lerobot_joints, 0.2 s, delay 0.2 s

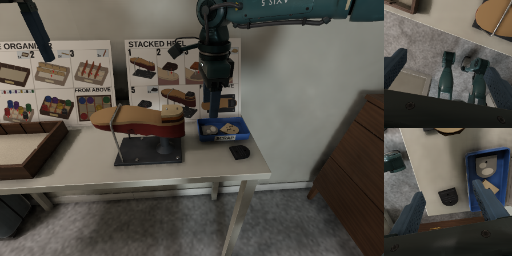R joints 128 24 -123 83 -54 82 138, 506 -140 168, 0 0 -100, 100 -5 0, 68. L joints 144 30 -126 72 -47 101 -148, 481 227 318, 0 0 -100, 0 -100 0, 110. Torso joints 263. Base. Camera 114 -17 405, 78 -15 -61, -19 -98 0
{"right_j1.pos": 128.0, "right_j2.pos": 24.2, "right_j3.pos": -123.2, "right_j4.pos": 82.6, "right_j5.pos": -53.6, "right_j6.pos": 81.8, "right_j7.pos": 138.4, "right_grip.pos": 62, "left_j1.pos": 143.6, "left_j2.pos": 29.6, "left_j3.pos": -126.1, "left_j4.pos": 71.8, "left_j5.pos": -46.6, "left_j6.pos": 101.0, "left_j7.pos": -148.4, "left_grip.pos": 100, "t1.pos": 263.4, "forward.pos": 0.0, "left.pos": 0.0, "turn_left.pos": 0.0}

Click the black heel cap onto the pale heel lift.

{"right_j1.pos": 126.7, "right_j2.pos": 38.8, "right_j3.pos": -126.0, "right_j4.pos": 94.6, "right_j5.pos": -62.0, "right_j6.pos": 78.4, "right_j7.pos": 134.2, "right_grip.pos": 62, "left_j1.pos": 143.6, "left_j2.pos": 29.5, "left_j3.pos": -126.1, "left_j4.pos": 71.7, "left_j5.pos": -46.6, "left_j6.pos": 101.1, "left_j7.pos": -148.4, "left_grip.pos": 100, "t1.pos": 263.0, "forward.pos": -0.2, "left.pos": -0.1, "turn_left.pos": 0.0}
